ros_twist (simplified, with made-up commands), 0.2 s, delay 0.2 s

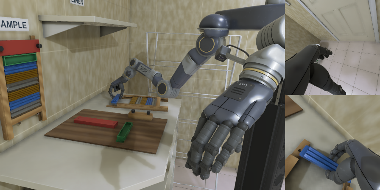R 283 -731 35, 1 0 -100, 78 -63 1, 27, tips 14 25 124, 24 67 125, 6 67 125, -10 43 56, -22 42 51. L 522 217 221, 0 0 -100, -100 0 0, 96, tips 15 12 123, 21 -106 124, 4 -106 125, -13 -107 122, -28 -104 102. Base. Camera 817 430 426, -51 -81 -28, -85 52 4

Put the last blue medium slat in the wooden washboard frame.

right_twist: {linear: {x: -0.014, y: 0.012, z: -0.013}, angular: {x: 0.01, y: 0.01, z: 0.00}}
right_gripper: {position: 0.012}
right_thumb: {thumb_x: 0.005, thumb_y: 0.000, thumb_z: 0.000}
right_index: {index_x: 0.000, index_y: 0.000, index_z: 0.000}
right_middle: {middle_x: 0.000, middle_y: 0.000, middle_z: 0.000}
right_ring: {ring_x: 0.000, ring_y: 0.000, ring_z: 0.000}
right_little: {little_x: 0.000, little_y: 0.000, little_z: 0.000}
left_twist: {linear: {x: 0.000, y: 0.000, z: 0.000}, angular: {x: 0.00, y: 0.00, z: 0.00}}
left_gripper: {position: 0.096}
left_thumb: {thumb_x: 0.000, thumb_y: 0.000, thumb_z: 0.000}
left_index: {index_x: 0.000, index_y: 0.000, index_z: 0.000}
left_middle: {middle_x: 0.000, middle_y: 0.000, middle_z: 0.000}
left_ring: {ring_x: 0.000, ring_y: 0.000, ring_z: 0.000}
left_little: {little_x: 0.000, little_y: 0.000, little_z: 0.000}
cmd_vel: {linear: {x: 0.000, y: 0.000}, angular: {z: 0.00}}
